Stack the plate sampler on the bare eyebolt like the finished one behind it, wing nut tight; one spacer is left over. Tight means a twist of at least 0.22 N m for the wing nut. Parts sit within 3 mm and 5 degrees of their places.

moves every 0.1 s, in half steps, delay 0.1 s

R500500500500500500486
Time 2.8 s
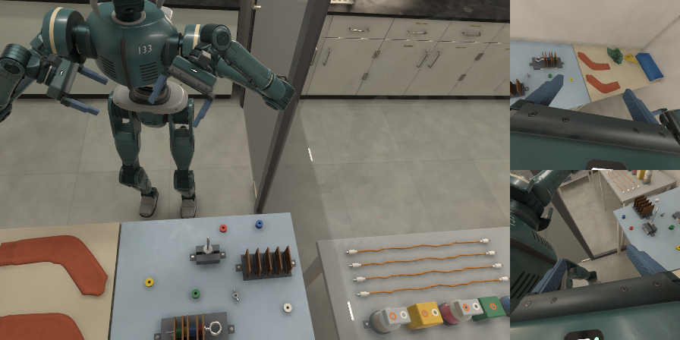C556 R404688431583555505504504400110e312717435 L463658394458553426409478536110e536684448

R500504493 L497498502
R501512483498502501500 L491494504503500501500
R503538467496506505500 L470486510507498500500
R504568452493512512500 L445474519512498500500
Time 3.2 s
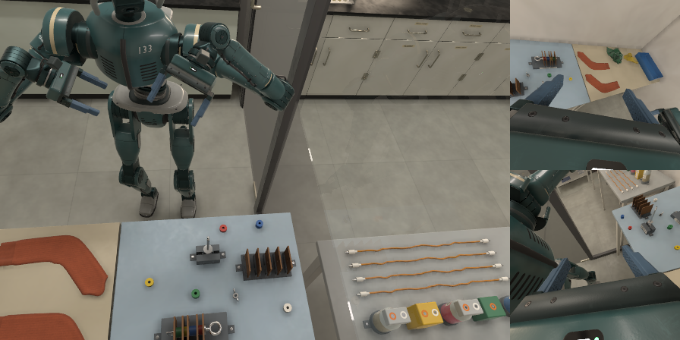C556 R405690428583556504503503400096e312717436 L462657395458554427409477535110e535683448

R505594437493514514500 L419460526516498499500
R506614429491516515500 L405452533521496499500e423404445
R507624426489518517500 L397450536523496499500e427384471
R509626425490518518500 L396448539523496499500e425380491
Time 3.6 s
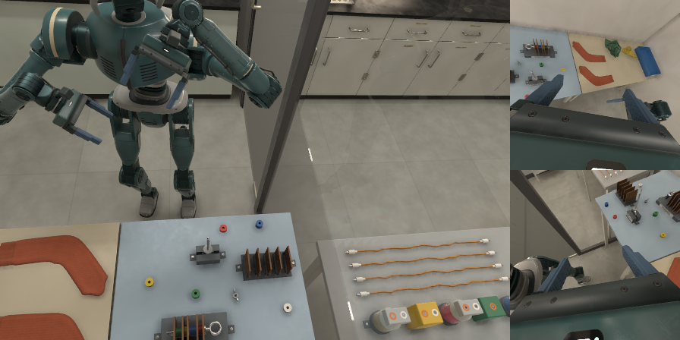C556 R406712415576564492492497400096e311724441 L444648401460563434408474530110e522669435

R507616431493518519500 L398446538522496500500e417392497
R506602439495516518500 L400448537523496502500e412402505
R504576455496512512500 L398446538523498502500e407410511
R502544475497508507500 L396446539522498500500e398420516
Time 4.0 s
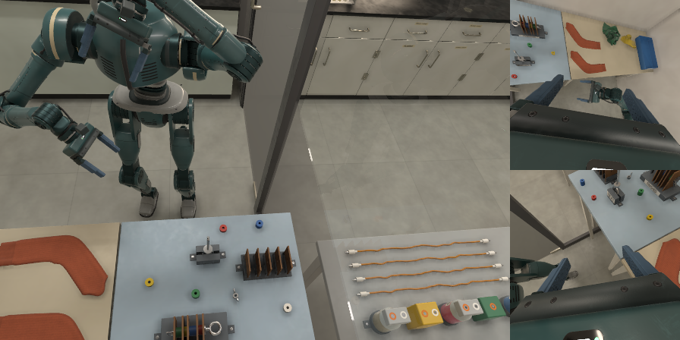C556 R407737400565573480481491402096e314731444 L419636410463575446407469521110e499641435

R501518490498504504500 L404452536521498499500e405428526
L415456531519498500500e411442529
L439466523513498501500
L465482513507498503500
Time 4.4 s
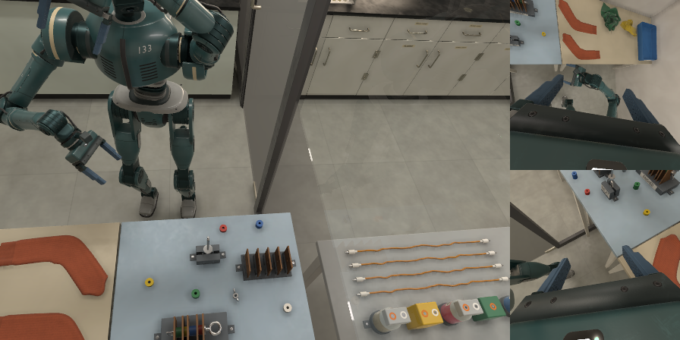C556 R407739399564574479480490403096e314732445 L402627417464582456407468516110e484630440

L486492504
hold
hold
R500500500
Re490484495
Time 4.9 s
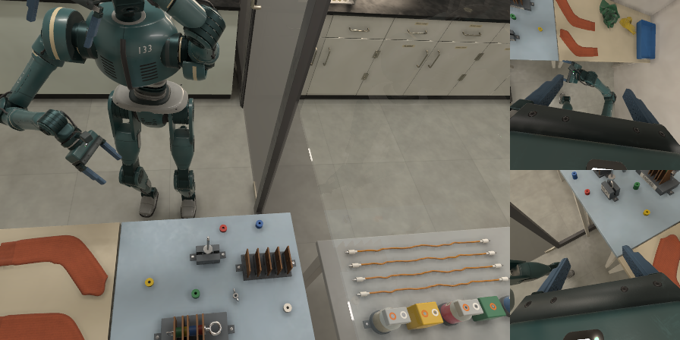C556 R407739399564574479480489403096e314732445 L399626418464583457407467514110e478628441

Re472458487
R500500500e465440482
Re466434484
Re471434485
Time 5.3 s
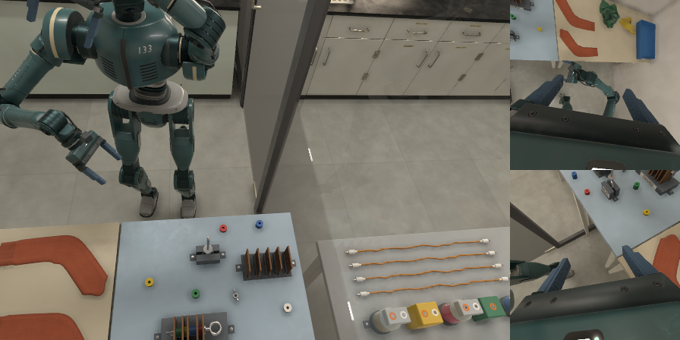C556 R408739399564574478480489403096e310725442 L399626417464582457407467514110e478628441

Re472434487 L500500500502500499500
Re480436487
Re482434488
Re490438488
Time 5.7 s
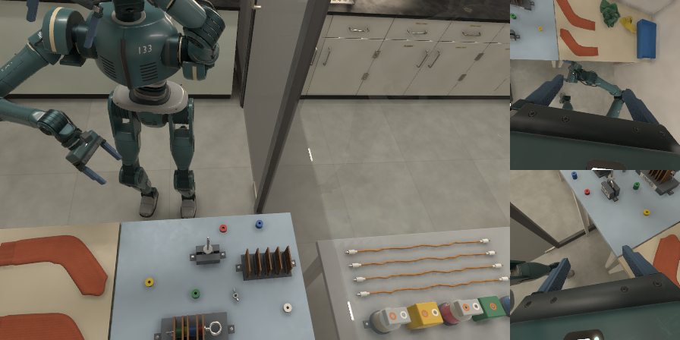C556 R408739399564574478479489403096e304711439 L399626418464583457407467514110e478628441

Re491436489
Re493436490
Re501440490
R498502501501500502500e503440491
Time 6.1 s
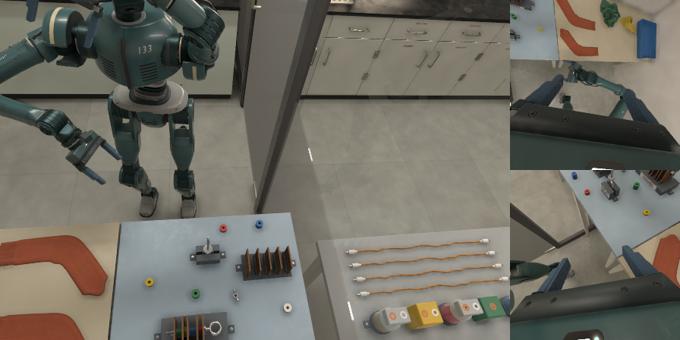C556 R408739399564574478480489403096e302697437 L399626418464583457407467514110e478628441

Re501458494
hold
hold
L500500500
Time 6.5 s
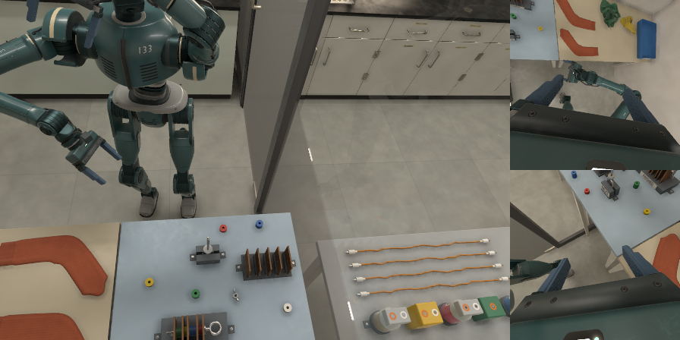C556 R407739399564574479479489403096e302689436 L400626418464583457407467514110e478628441

hold
hold
B504503504
B512509510
B521516518
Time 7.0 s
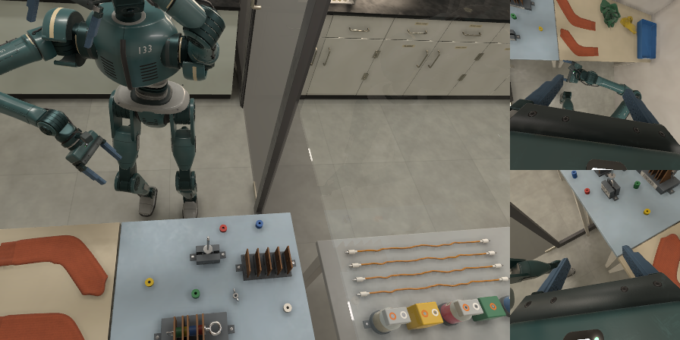C556 R408739399564574479480489403096e303689435 L400626417464583457407467514110e479628441

B529522525
B536527531
R502500499 B541531536
B545534540
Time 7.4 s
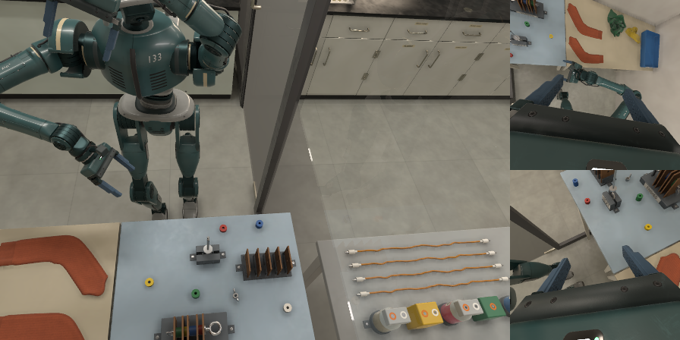C556 R424739387565574483487489401096e317689416 L415626405467583455406467507110e492628434

B547537542
B549538543
B548538542
B545535540
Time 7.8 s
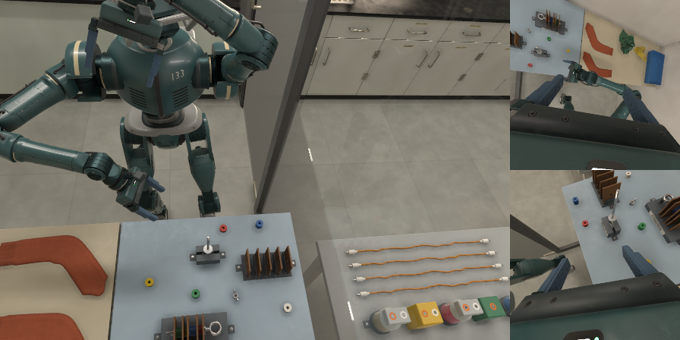C556 R454739369567574492499490401096e344689385 L443626386473583451406467496110e515628424

B541532537
B537528533
B531524527
B523517521
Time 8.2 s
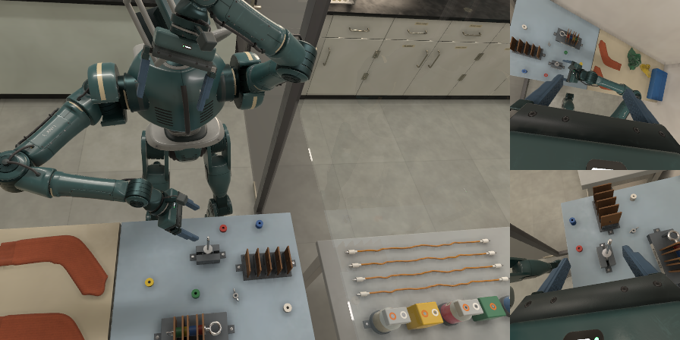C556 R484739357567574499510490401096e372689360 L470626372479583448407467485110e538628418

B515511514
B506505506
hold
hold
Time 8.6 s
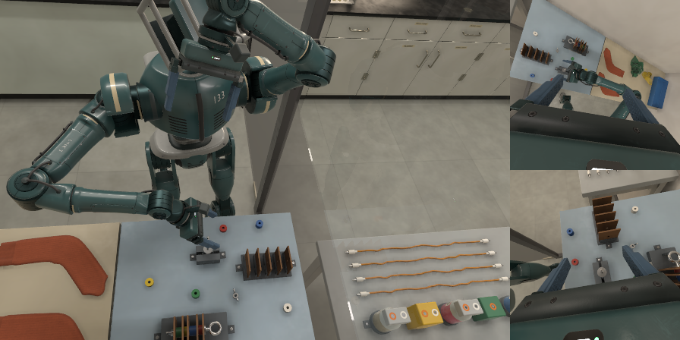C556 R496739353567574502515490402096e384689351 L482626367481583448408467481110e547628417

hold
hold
hold
hold
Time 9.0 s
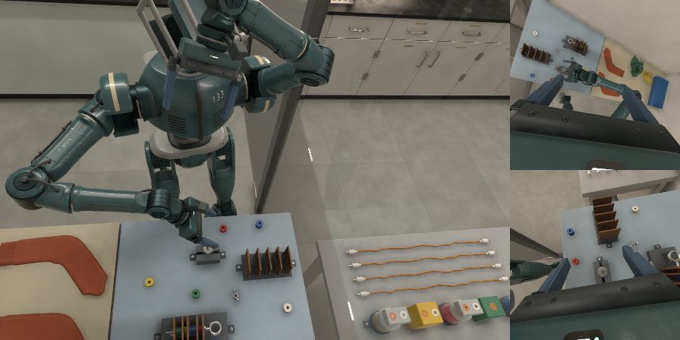C556 R495739353567574502514489402096e384689352 L481626368481583447408467481110e547628417

hold
R508498490504506499500
R516498480513514501500
R528496470530530502500
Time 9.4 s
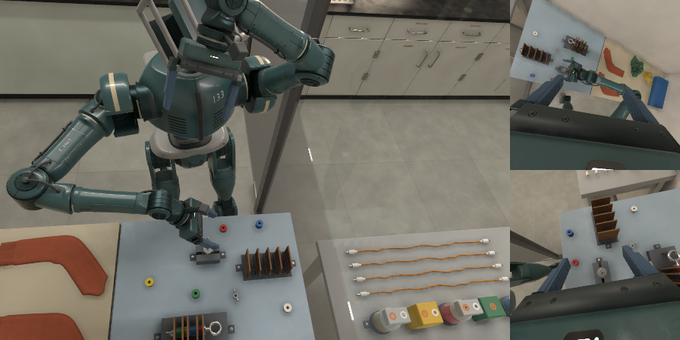C556 R496739352567574502511492401096e384689351 L481626368481583447408467481110e547628417

R535494463544548502500
R535494473556560502500
R531494485562566503500
R529492493564568503500e528496491
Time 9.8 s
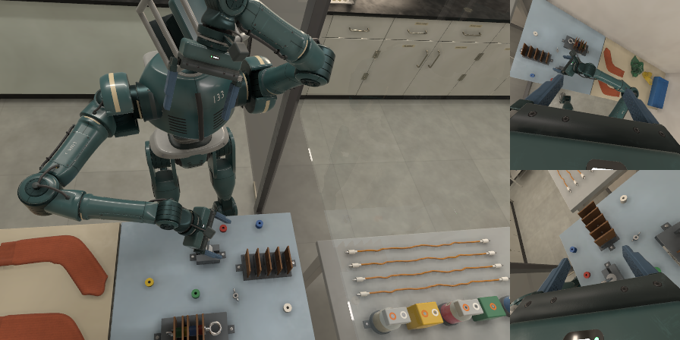C556 R503738346567574503476526407096e391690349 L481626368481583447408467481110e547628417

R530494495564568503500e532490491
R532494494564568506500e532492491
R533494493564570506500
R533492493564570506500
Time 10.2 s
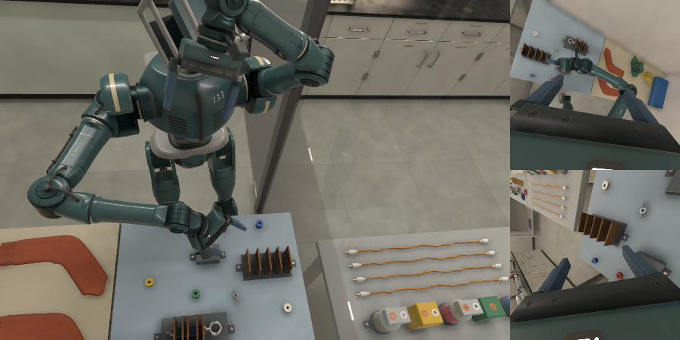C556 R509736344567574505437560451096e397689347 L481626368481583447408467481110e547628417

R532496494564568506500
R530506495565570505500
R530520495564570506500
R527540494564568506500
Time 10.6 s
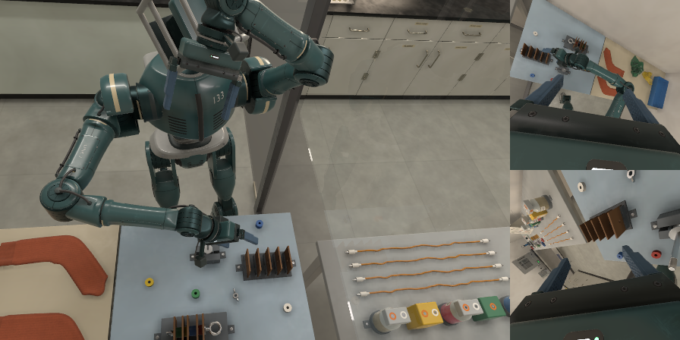C556 R516737343567574506426565518096e404689346 L481626368481583447408467481110e546628417

R527558494565568508500
R524574494565570508500
R524576494562568507500
R523578495560566508500
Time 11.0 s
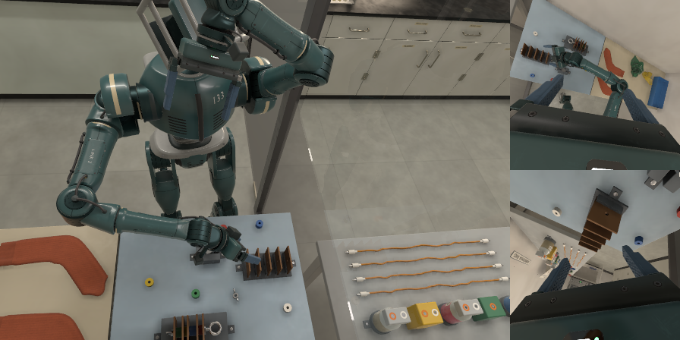C556 R522750342566574508448538577096e411695345 L481626368481583447408467481110e546628417

R521578496558562508500
R515570497544546505500
R508558497527530504500
R502538499514514503500
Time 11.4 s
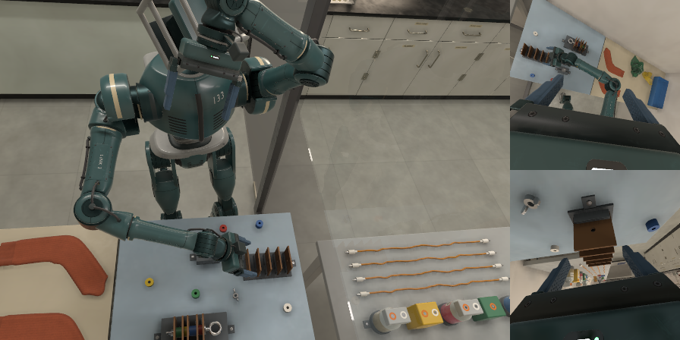C556 R526765341567574509482504598096e417704347 L481626368481583447408467481110e546628417

R499520498
hold
hold
hold
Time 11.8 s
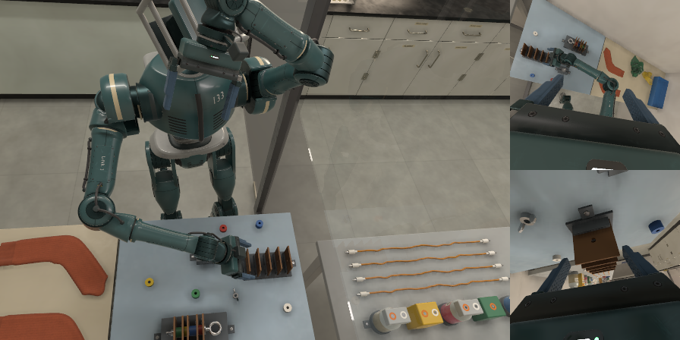C556 R526769341566574510486500599096e418708348 L481626368481583447408467481110e546628417

hold
R501506502500502500494
R499516503500502500491
R498534504
R499544503500500500497
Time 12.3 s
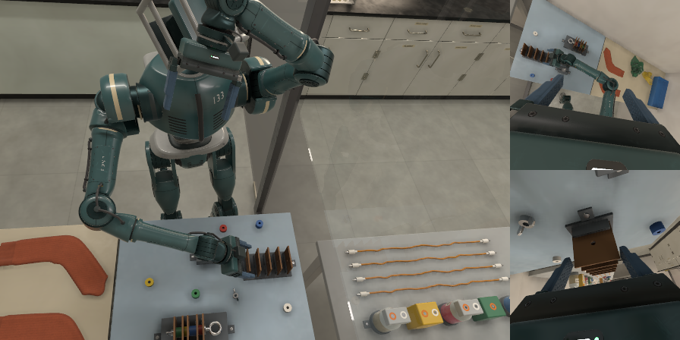C556 R526772341566574509487500599087e419708348 L481626368481583447408467481110e546628417

R501538504
R501522502
R500512500
hold
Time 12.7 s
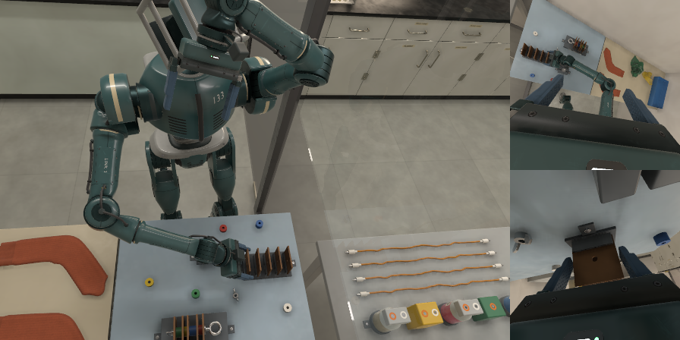C556 R526779342566574509487500599084e420712349 L481626368481583447408467481110e546628417

hold
R500498500500500500460
R500498500498500501460
R499500498498500501460
R500500500500500500460
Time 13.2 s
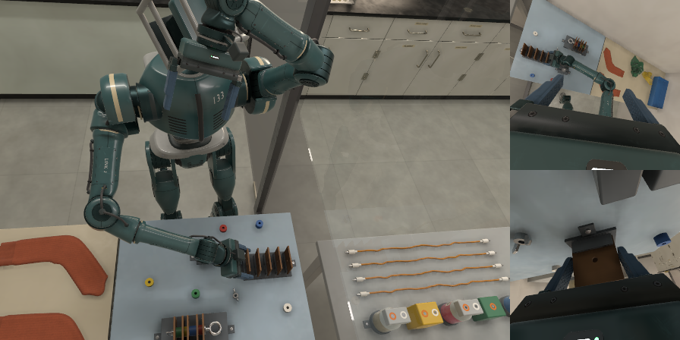C556 R526779342566575509487500599076e420712349 L481626368481583447408467481110e546628417

R500500500500500500490
R500500500500500500490
R500500500500500500490
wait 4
R500490500
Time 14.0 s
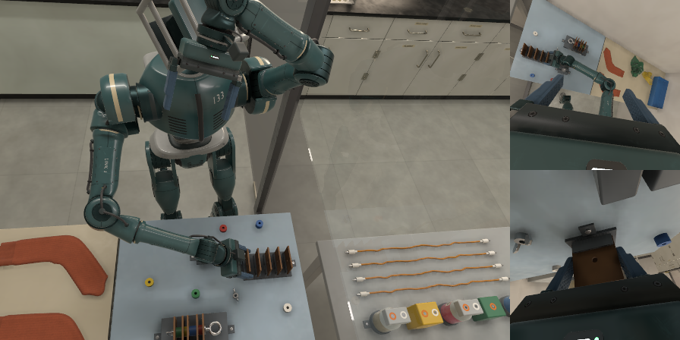C556 R526779342566575509487500599076e420712349 L481626368481583447408467481110e546628417

R500474500
R500442500499498498500e491460489
R500414500494492499500
R500404500479478497500
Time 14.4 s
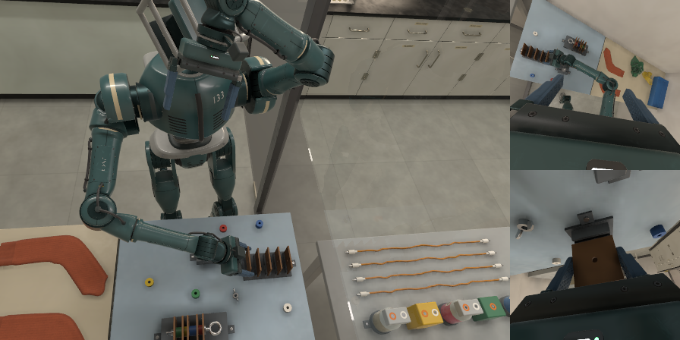C556 R526770341567574509486501599076e419708348 L481626368481583447408467481110e547628417

R498414501463460495500
R489434502448444493500
R481456503440432492500
R476468504434428490500
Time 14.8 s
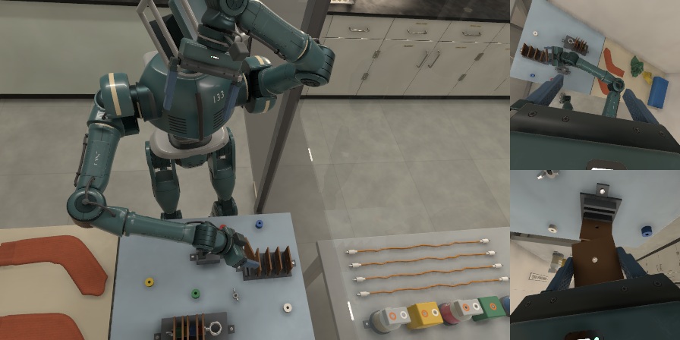C556 R524753342566574508456531584076e416698346 L481626368481583447408467481110e547628417

R474472505432428491500
R471472507432428491500
R469470508432428491500
R467470507432428491500e463480502
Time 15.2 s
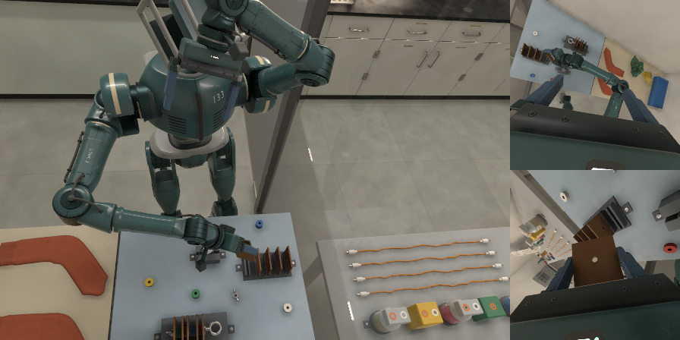C556 R518747343567574506427563528076e409695346 L481626368481583447408467481110e547628417

R465470508432428494500e462478503
R463472510432428494500e463480505
R463472510434428493500e461480506
R461472509432428494500
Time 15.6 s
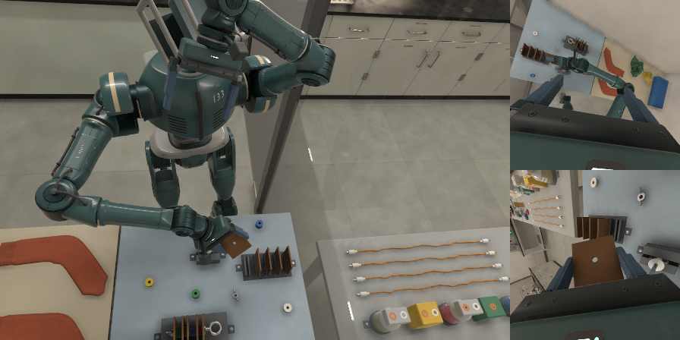C556 R511741345567574504435562457076e401691346 L481626368481583447408467481110e547628417

R456476510432426494500
R453488512433428496500
R449506514433428496500
R451522513436432497500
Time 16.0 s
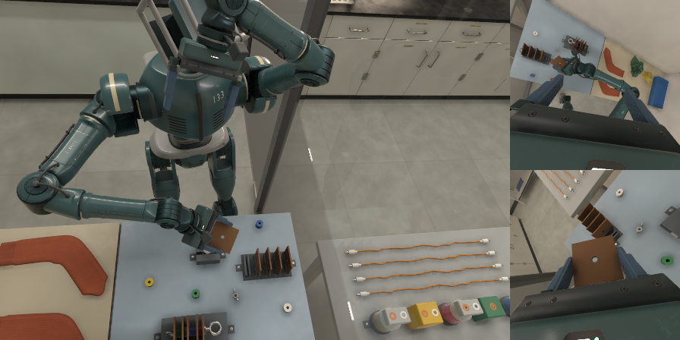C556 R501737347567574503474528407076e391688349 L481626368481583447408467481110e547628417

R454530511441438498500
R468526506458458498500e474502512
R483516504478476500500
R494506502491490501500
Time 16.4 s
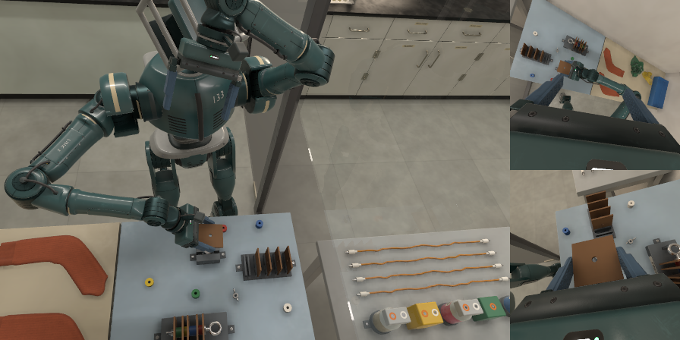C556 R493742349567574502513491401076e382690352 L481626368481583447408467481110e547628417

hold
hold
hold
R500510500
R499520498
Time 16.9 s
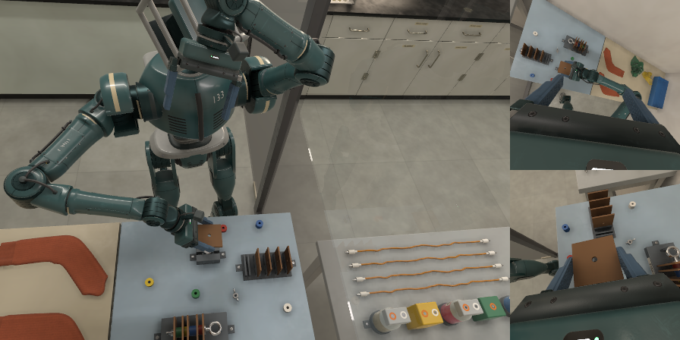C556 R492743349567574502514490402076e382690352 L481626368481583447408467481110e547628417

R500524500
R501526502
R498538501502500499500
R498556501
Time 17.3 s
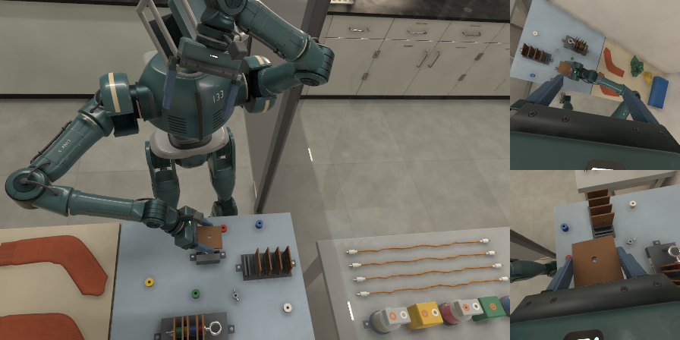C556 R493746349569573501514488402076e382691353 L481626368481583447407467481110e547628417

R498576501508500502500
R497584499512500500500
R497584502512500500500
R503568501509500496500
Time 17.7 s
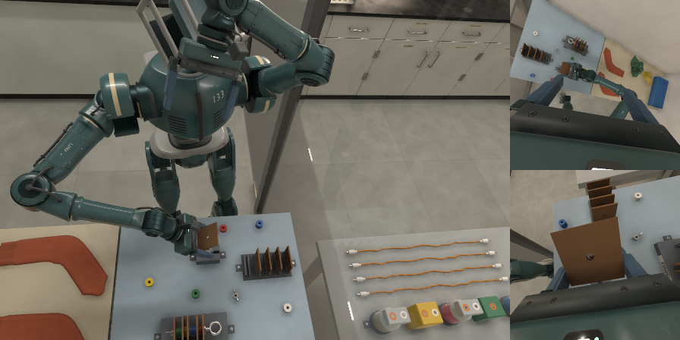C556 R493757349571570505514493401076e381697353 L481626368481583447408467481110e547628417

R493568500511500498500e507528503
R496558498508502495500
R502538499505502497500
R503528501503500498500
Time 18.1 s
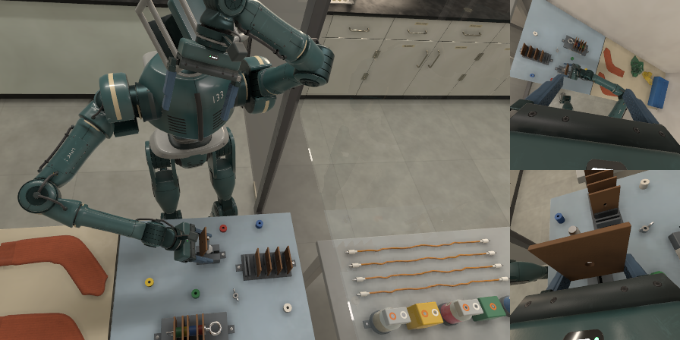C556 R492769349573567509514499401075e383704354 L481626368481583448407467481110e547628417

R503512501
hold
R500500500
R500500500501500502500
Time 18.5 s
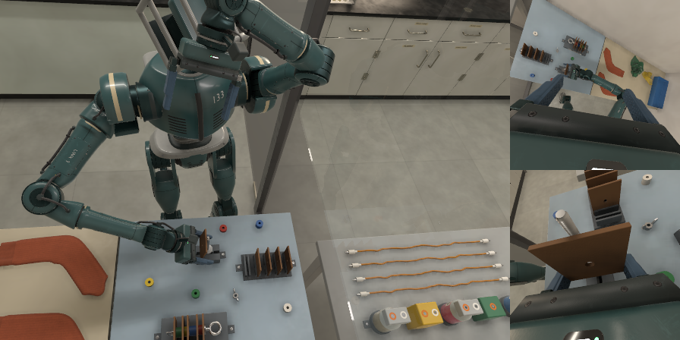C556 R492771349574567510514500401075e383706354 L481626368481583447408467481110e547628417

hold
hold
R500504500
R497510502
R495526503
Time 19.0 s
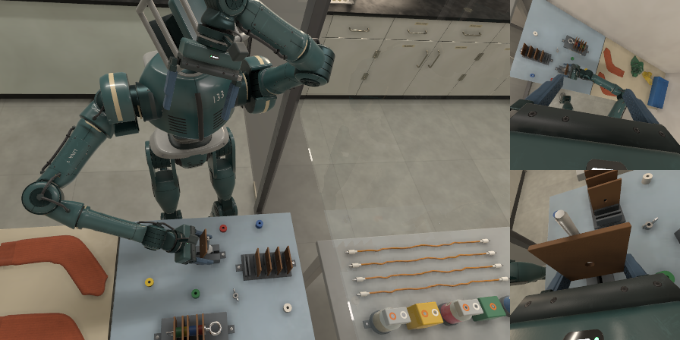C556 R492771349574567510514500401075e383706354 L481626368481583447408467481110e547628417

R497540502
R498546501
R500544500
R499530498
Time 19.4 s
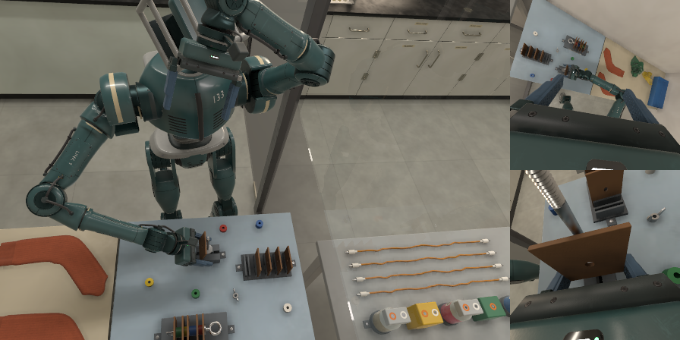C556 R492779350574567511514500401075e384710355 L481626368481583447408467481110e547628417

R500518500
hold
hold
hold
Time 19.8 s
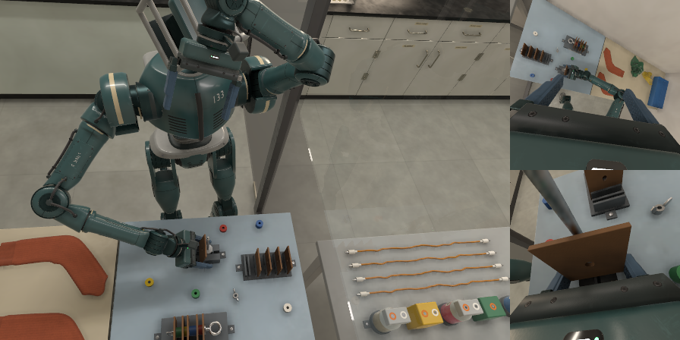C556 R492783350574567510514500401075e385713356 L481626368481583447408467481110e547628417

R500500500500500500521
hold
hold
hold
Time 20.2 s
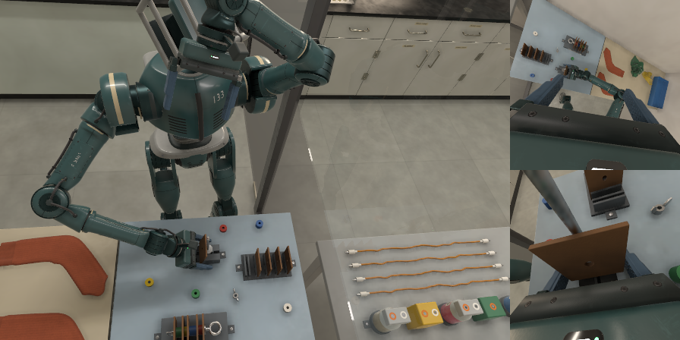C556 R492783350573567510514500401089e385713356 L481626368481583447408467481110e547628417

hold
hold
R496498501
R488494500
R469482496503504501500
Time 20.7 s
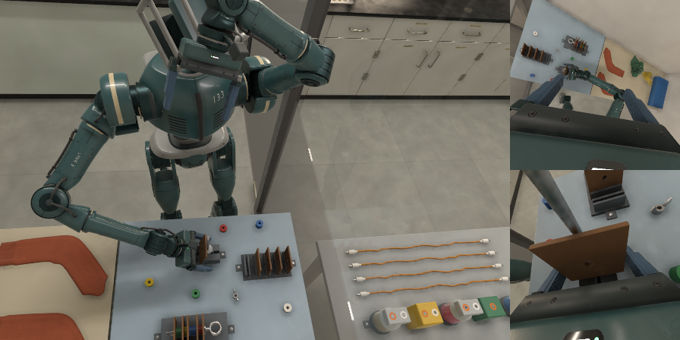C556 R491783350573567510514500401096e385713356 L481626368481583447408467481110e547628417

R445468493508508502500
R425456491523522506500
R418452491543538510500
R434458493556552513500
